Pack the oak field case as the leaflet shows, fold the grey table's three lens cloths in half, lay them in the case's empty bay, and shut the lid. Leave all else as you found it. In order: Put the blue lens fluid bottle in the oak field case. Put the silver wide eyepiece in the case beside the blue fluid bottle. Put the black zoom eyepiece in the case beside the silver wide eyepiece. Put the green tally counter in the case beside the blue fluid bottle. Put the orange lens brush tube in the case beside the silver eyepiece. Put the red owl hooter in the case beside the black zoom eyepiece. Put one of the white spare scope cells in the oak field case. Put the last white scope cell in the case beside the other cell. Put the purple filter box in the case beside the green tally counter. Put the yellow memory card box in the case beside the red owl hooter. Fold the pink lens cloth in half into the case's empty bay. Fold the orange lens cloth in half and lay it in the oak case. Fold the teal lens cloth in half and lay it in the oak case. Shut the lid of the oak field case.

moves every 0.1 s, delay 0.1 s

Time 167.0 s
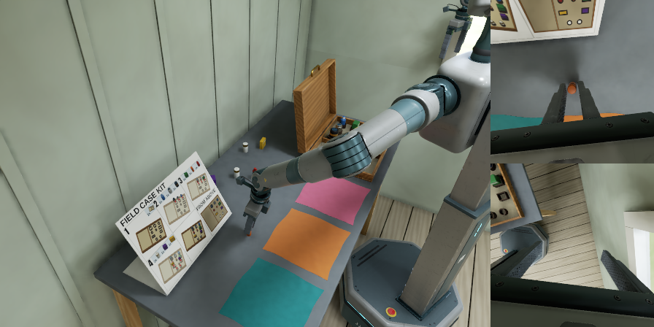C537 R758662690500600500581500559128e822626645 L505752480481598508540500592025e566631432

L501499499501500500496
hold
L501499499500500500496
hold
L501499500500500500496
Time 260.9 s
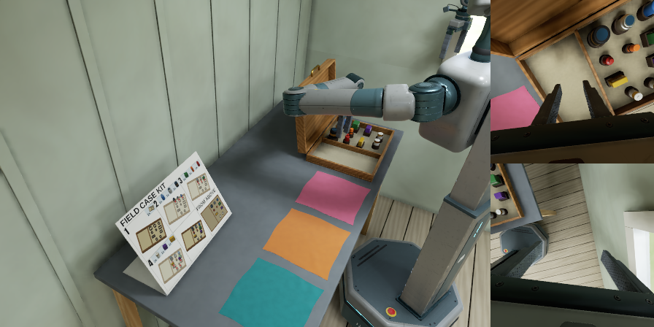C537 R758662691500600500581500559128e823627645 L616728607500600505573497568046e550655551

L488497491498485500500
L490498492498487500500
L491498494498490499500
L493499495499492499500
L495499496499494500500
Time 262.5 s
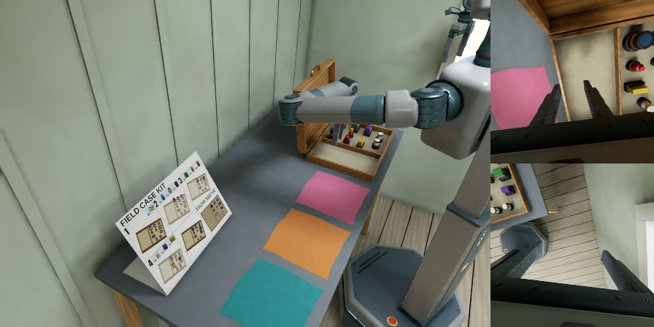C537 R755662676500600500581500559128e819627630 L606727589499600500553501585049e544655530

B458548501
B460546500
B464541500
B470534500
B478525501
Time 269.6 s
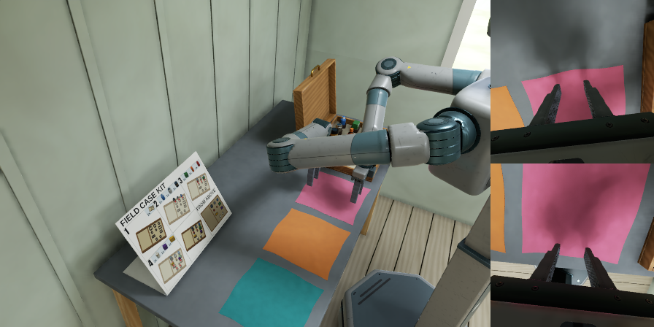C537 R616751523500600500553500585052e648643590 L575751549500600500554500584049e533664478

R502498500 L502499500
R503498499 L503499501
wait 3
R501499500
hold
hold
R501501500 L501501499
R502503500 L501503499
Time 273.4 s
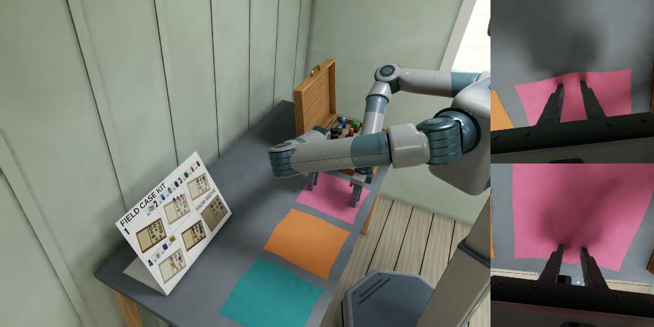C537 R617759524501600500553500585035e648649589 L575759549500600500553500585035e535669478

R501501499500500500497
hold
R502501500500500501495 L501500500500500500495
hold
R502501500
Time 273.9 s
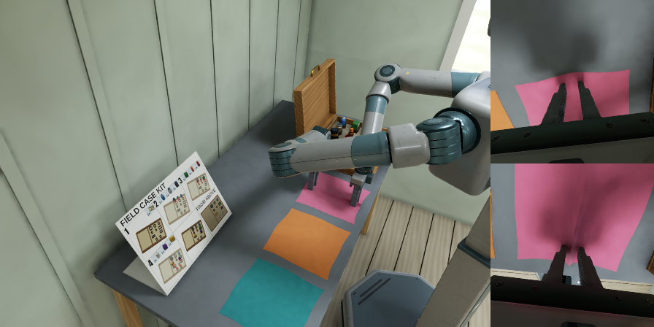C537 R617759524501600500553500585024e648649589 L576759549500600500553500585025e535669479

hold
hold
R502501500500500500495 L501500500500500500495
hold
R501501499 L501500500500500500497
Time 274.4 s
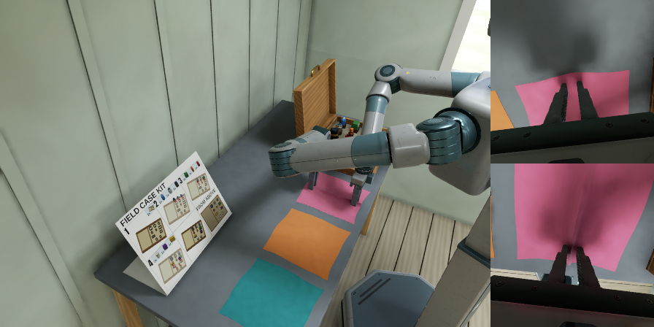C537 R617759524500600500553500585019e648649590 L576759549500600500553500585020e535669479

hold
R501501499500500500495 L501500500500500500496
hold
hold
hold
R501501499500499500495 L501500500500500500496
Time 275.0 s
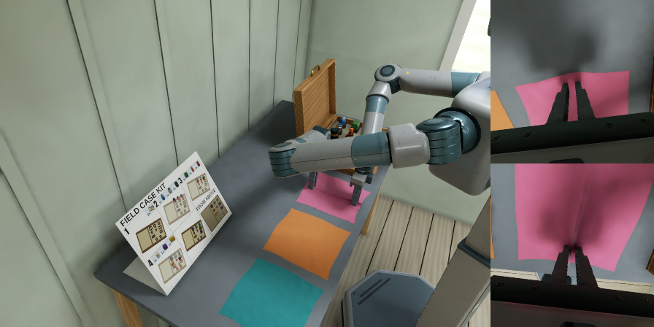C537 R617759524500600500553500585014e648649589 L576759549500600500553500585014e535669479

hold
L501500500500500500497
hold
L501500500500500500504
hold
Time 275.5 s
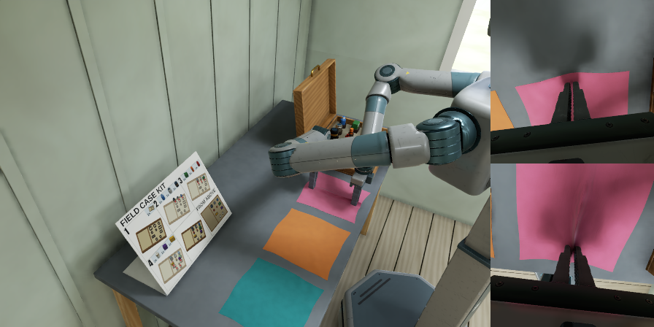C537 R617759524501600500553500585009e648649589 L576759549500600500553500585005e535669479

hold
hold
R502501500500500500497 L501500500500500500497
hold
R502501500500500500504
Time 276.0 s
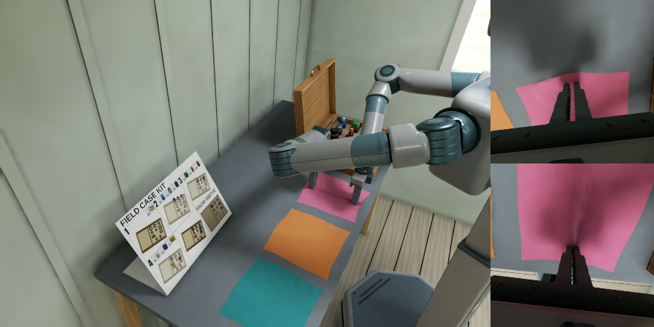C537 R617759524501600500553500585003e648649589 L576759549500600500553500585009e535669479

L501500500500500500506
R502501500500500501497 L501500500500500500497
L501500500500500500497
hold
hold
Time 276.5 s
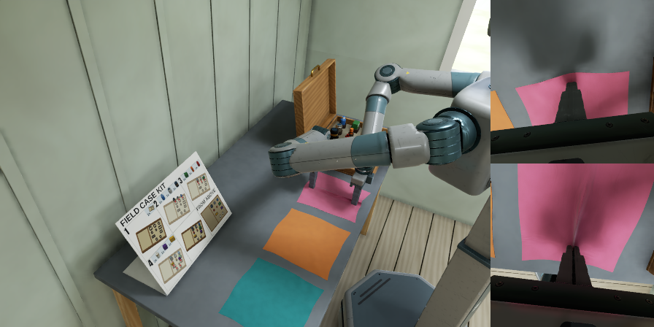C537 R617759524500600500553500585002e648649589 L576759549500600500553500585000e535669479

hold
R502501500500500500505
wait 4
L501496499
L501492499500500500520
L501487500
L501484500501500500540
L502484501501500500525
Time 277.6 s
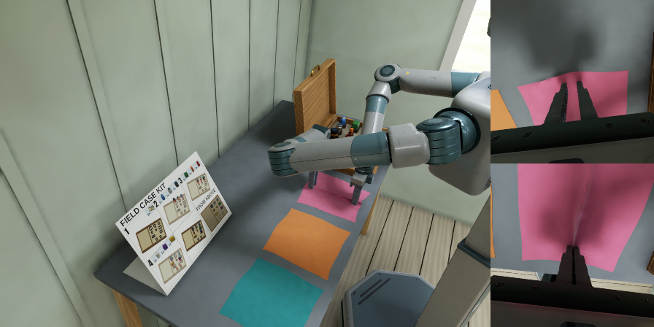C537 R617759524500600500553500585002e648649590 L575757549500600500553500585035e535668478

L502487500500500500512
L502492500
hold
hold
hold
L501501500
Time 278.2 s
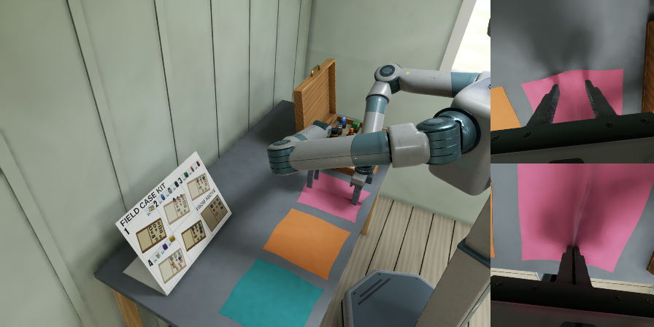C537 R617759524500600500553500585002e648649590 L576753549501600500553500585055e534666478

L501503500500500501497
L502506499
L502509499
L502511499e502503503
L502511500
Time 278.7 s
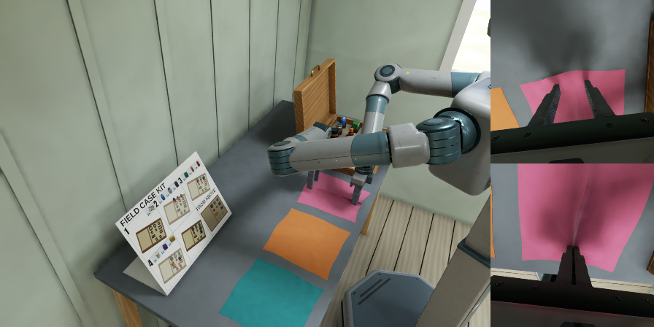C537 R617759524500600500553500585002e648649590 L576756549500600500553500585052e534667478

L501509500500501500500
L502507500
L501505499500501500497
L501503500500500501500
L501501500
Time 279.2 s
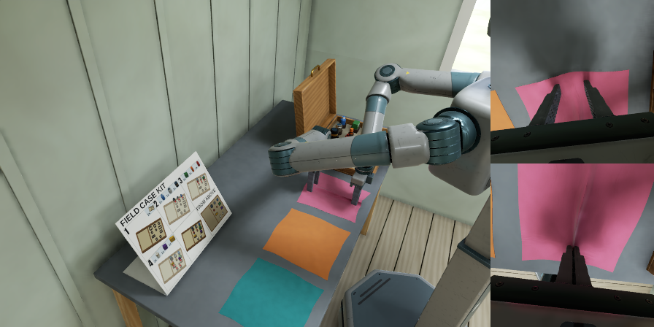C537 R617759524500600500553500585002e648649590 L576759549500600500554500584049e535668479

L501501500500500501495
L501501500500500500500
hold
L501501499500500500496
hold
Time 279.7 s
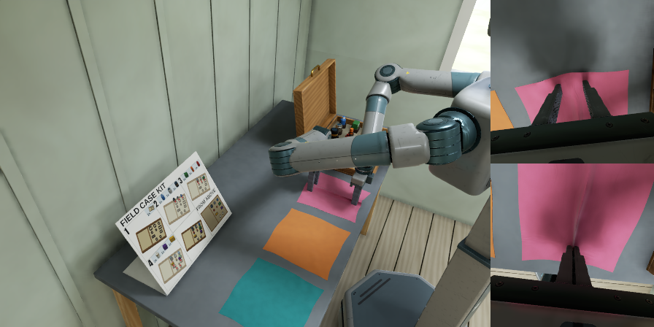C537 R617759524500600500553500585002e648649590 L576759549500600500554500584045e535668479

hold
hold
L501501499500500500495
hold
hold
hold
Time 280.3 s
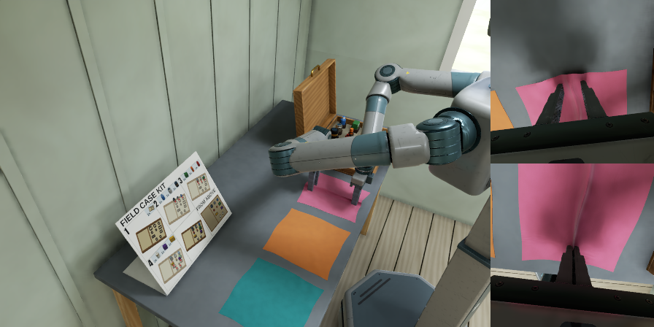C537 R617759524500600500553500585002e648649590 L576759549500600500554500584036e535669479

L501501499500500500496
hold
hold
hold
L501501500500500500496
hold
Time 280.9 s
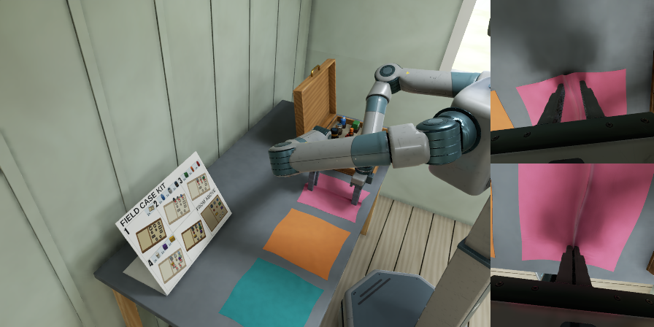C537 R617759524500600500553500585002e648649590 L576759549500600500554500584033e535668479

hold
hold
L501501500500500500495
hold
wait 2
L501501499500500500496
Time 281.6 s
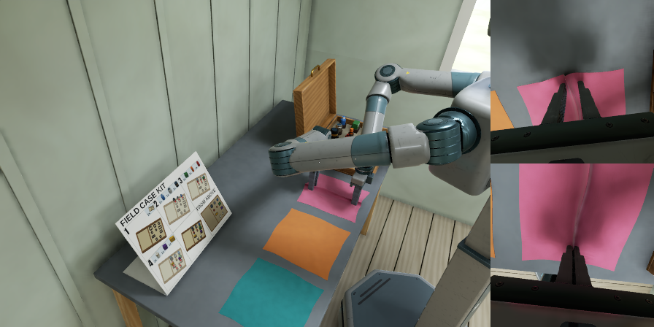C537 R617759524500600500553500585002e648649590 L576759549500600500554500584025e535669479

hold
hold
hold
L501501499500499500495
hold
hold
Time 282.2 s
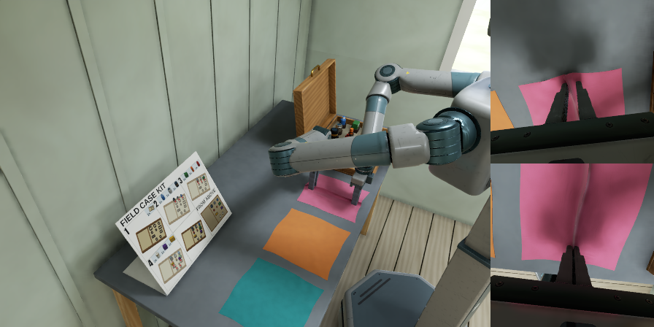C537 R617759524500600500553500585002e648649590 L576759549500600500554500584017e535668479

hold
L501501500500500500496
hold
hold
hold
L501501500500500500496
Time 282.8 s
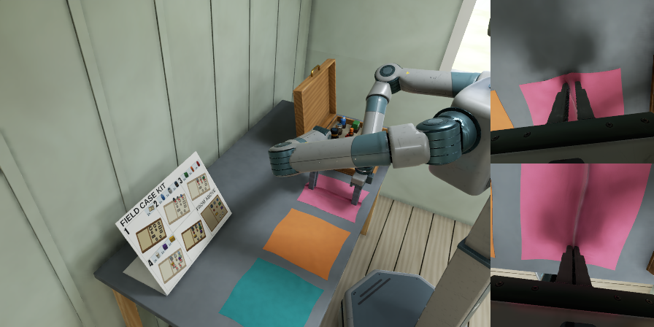C537 R617759524500600500553500585002e648649590 L576759549500600500553500585013e535669479

hold
hold
hold
L501501499500500500497
hold
L502501500500500500504
